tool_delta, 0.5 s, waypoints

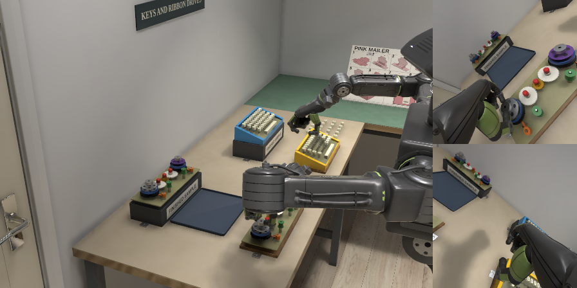R 310 686 1595, -1 100 1, -92 -1 40, 18, tips 17 24 107, 17 71 108, 6 44 74, -10 40 66, -22 39 59. L 129 797 1199, 0 100 1, 78 0 -63, 9, tips 17 -29 106, 18 -63 108, 6 -43 70, -10 -40 62, -21 -39 56. Base. Camera 1687, 0 41 91, 100 0 0

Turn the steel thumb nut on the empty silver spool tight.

R499501501500500500501t499500500i500500500m500500500r500500500l500500500 L503498500500500586491t502480490i504521487m500500496r500500496l500499497 B500500500
